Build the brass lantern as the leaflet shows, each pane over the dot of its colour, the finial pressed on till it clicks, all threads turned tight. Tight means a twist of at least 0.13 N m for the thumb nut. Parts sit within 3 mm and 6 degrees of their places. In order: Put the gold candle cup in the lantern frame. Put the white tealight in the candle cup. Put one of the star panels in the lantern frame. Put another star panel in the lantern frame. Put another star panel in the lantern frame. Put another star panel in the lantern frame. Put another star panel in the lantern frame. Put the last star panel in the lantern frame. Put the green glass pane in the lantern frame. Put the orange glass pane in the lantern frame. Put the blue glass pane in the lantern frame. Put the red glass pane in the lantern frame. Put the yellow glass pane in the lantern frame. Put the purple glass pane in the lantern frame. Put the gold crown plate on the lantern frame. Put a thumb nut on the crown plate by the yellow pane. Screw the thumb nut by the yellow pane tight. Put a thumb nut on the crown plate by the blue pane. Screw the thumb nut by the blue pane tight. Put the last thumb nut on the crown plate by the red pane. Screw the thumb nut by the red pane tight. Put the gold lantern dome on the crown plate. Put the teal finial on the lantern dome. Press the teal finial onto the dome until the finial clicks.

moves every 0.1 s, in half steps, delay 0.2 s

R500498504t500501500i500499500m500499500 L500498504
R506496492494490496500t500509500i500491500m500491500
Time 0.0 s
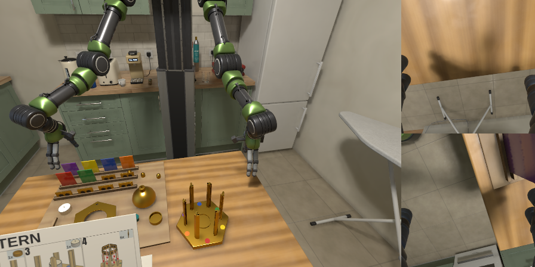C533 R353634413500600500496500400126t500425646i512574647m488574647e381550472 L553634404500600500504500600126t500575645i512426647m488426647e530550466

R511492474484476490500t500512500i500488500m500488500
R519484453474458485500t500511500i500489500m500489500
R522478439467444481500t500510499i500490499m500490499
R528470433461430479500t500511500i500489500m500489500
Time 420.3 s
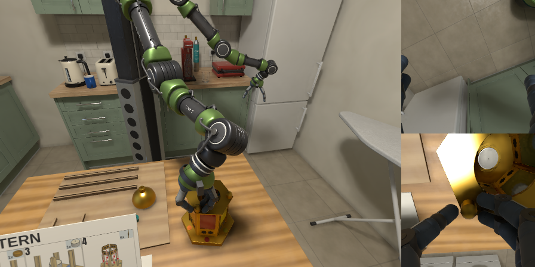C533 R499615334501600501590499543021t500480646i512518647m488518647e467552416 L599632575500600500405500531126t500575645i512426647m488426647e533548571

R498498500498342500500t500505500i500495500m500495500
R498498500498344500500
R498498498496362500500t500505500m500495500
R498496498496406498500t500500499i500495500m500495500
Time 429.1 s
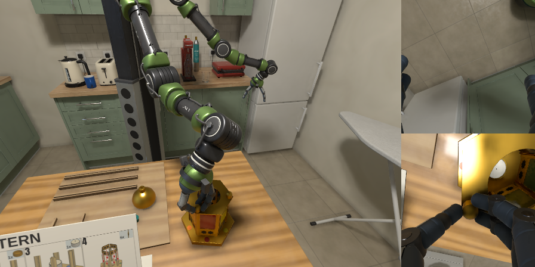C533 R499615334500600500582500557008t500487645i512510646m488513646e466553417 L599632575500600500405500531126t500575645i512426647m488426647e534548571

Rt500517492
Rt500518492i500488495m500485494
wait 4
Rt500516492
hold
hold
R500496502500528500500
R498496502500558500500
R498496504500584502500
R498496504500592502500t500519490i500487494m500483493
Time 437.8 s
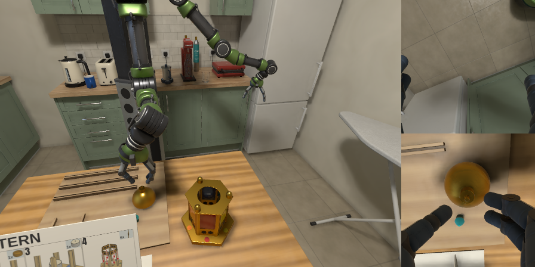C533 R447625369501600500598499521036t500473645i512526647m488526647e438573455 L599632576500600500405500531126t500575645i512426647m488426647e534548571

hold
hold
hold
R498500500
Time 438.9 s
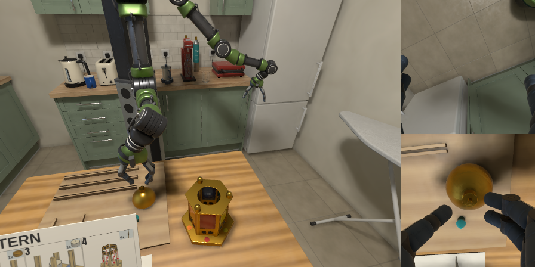C533 R447627368500600500598500521036t500473645i512526647m488526647e438573455 L599632576500600500405500531126t500575645i512426647m488426647e534548571

R500538500
hold
R498506500
R498502502500500500500t500503500i500496500m500495500
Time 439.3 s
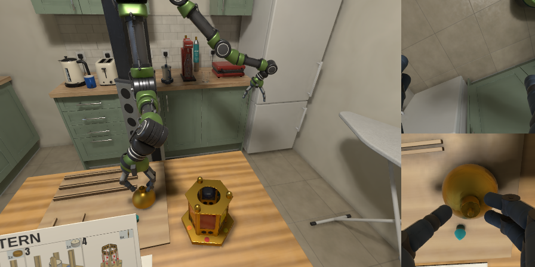C533 R447635368500600500598500521036t500473645i512526647m488526647e439573454 L599632575500600500405500531126t500575645i512426647m488426647e534548571

Rt500504500i500495500
Rt500504500i500495500m500494500
R498498500t500504500i500495500m500494500
Rt500504500i500495500m500494500
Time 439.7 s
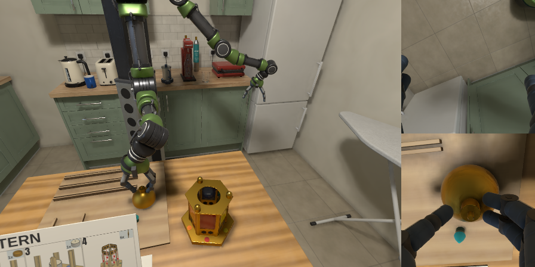C533 R447636368500600500598500521031t500475645i512523647m488523647e439573454 L599632576500600500405500531126t500575645i512426647m488426647e534548571

Rt500504500i500495500m500494500
Rt500504501i500495500m500494500
Rt500504501i500495500m500494500
Rt500505500i500495500m500500499
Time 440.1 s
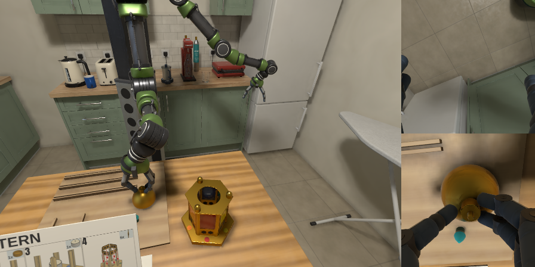C533 R447636368500600500598500521020t500480645i512518647m488517647e439573454 L599632576500600500405500531126t500575645i512426647m488426647e534548571

Rt500506500i500499500
Rt500506497i500495498m500493497
Rt500510495i500491496m500488496
Rt500511495i500489496m500487496
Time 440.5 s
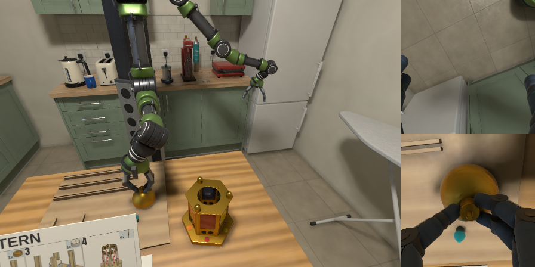C533 R447636368500600500598500521015t500484646i512515647m488515647e439573454 L599632576500600500405500531126t500575645i512426647m488426647e534548571

Rt500511495
Rm500490497
hold
hold
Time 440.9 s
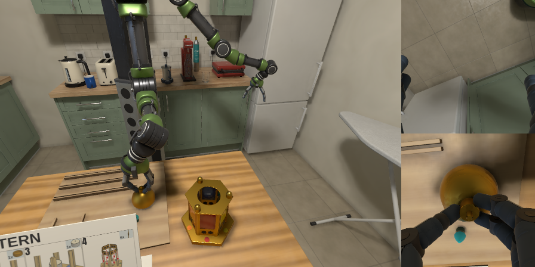C533 R447636368500600500598500521012t500484645i512514646m488512646e439573454 L599632575500600500405500531126t500575645i512426647m488426647e534548571

R502464500
R508428498500496500500
R534390487500490500500t500512495i500490496
R563372476500482500500m500490496
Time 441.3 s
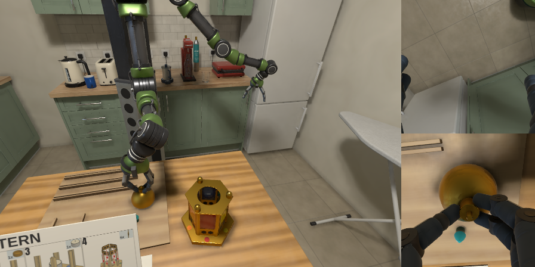C533 R447634368500600500598500521012t500484645i512514647m488513647e439573454 L599632575500600500405500531126t500575645i512426647m488426647e534548571

R595370465500476500500t500514494i500489495m500488495
R615376461500470500500t500515494i500487495m500487495
R627388455500468500500t500516493i500487494
R635398452500468500500
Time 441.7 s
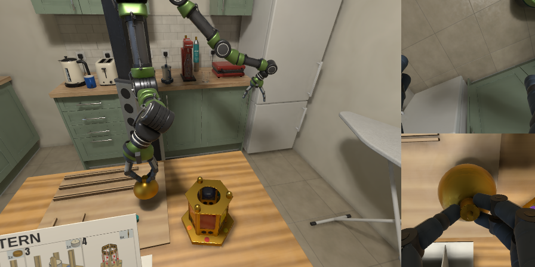C533 R458615364500600500595500530012t500485645i512514646m488512647e443571447 L599632576500600500405500531126t500575645i512426647m488426647e534548571

R641406450500470500500m500487495
R645416450502470500500
R651430448500470498500
R651448448500472498500
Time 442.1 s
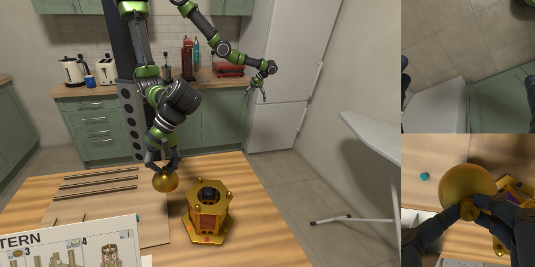C533 R479599356499600500589501546011t500485645i512514646m488512647e454566434 L599632575500600500405500531126t500575645i512426647m488426647e534548571

R629482457500478498500
R597512467500484498500
R556522483
R524516491
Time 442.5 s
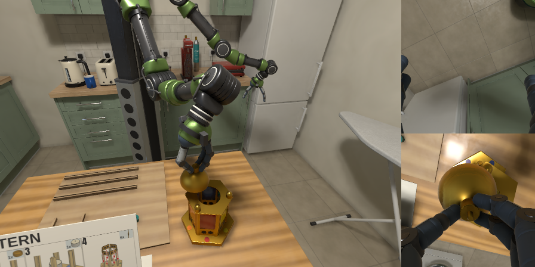C533 R502592348499600500581500559011t500485645i512514646m488512647e467557425 L599632575500600500405500531126t500575645i512426647m488426647e534548571

hold
hold
hold
hold
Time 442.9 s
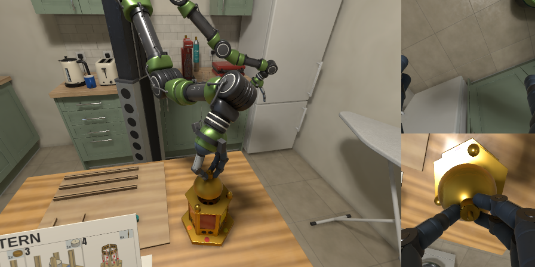C533 R507595346500600500579500561011t500485645i512514646m488512647e468556424 L599632575500600500405500531126t500575645i512426647m488426647e533549571

R500512502500500496500
R500524502502500494500
R498532502504500492500
R498530500504498492500
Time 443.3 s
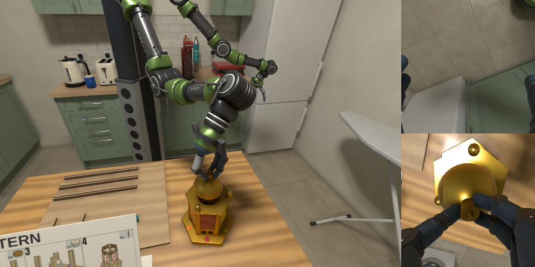C533 R507595346500600500579500561011t500485645i512514646m488512647e468556424 L599632575500600500405500531126t500575645i512426647m488426647e534548571

R498524500
R498518502
R498514502
R498512502
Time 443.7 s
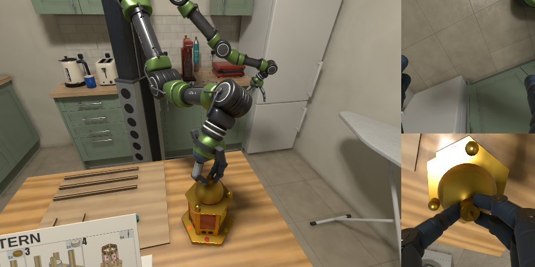C533 R508601346505600502579495561011t500485645i512514646m488512647e467557424 L599632575500600500405500531126t500575645i512426647m488426647e533548571

R498510502
R498508502
Rt500515494i500486494
hold
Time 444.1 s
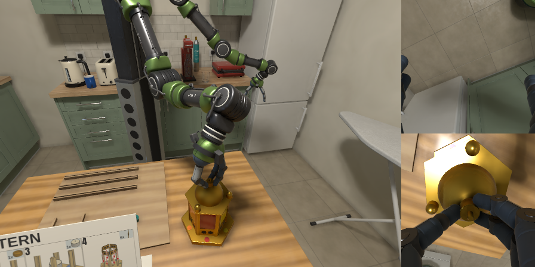C533 R508604346505600502579495561011t500485645i512514646m488512647e467557424 L599632575500600500405500531126t500575645i512426647m488426647e534548571

hold
R498502502t500508497i500493497m500493497
Rt500501500i500500501m500499500
Rt500498500i500501500m500502500
Rt500497500i500503500m500503500
Rt500496500i500504500m500504500
Rt500494500i500506500m500508500
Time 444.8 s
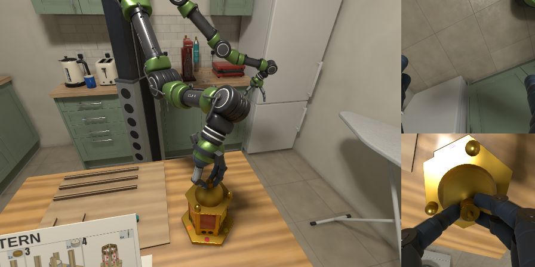C533 R508604346505600502579495561015t500483645i512515647m488514647e467557424 L599632576500600500405500531126t500575645i512426647m488426647e534548571

Ri500505500m500508500
Rt500498501m500505500
hold
hold
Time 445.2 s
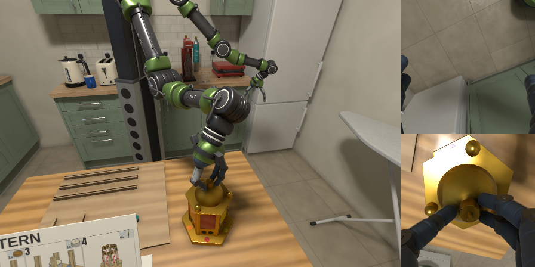C533 R508604346505600502579495561027t500477645i512521647m488521647e467557424 L599632575500600500405500531126t500575645i512426647m488426647e534548571

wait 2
R498468502
R492442502500502500500t500499500i500501500
R460434503498508500500
R424454504498514502500
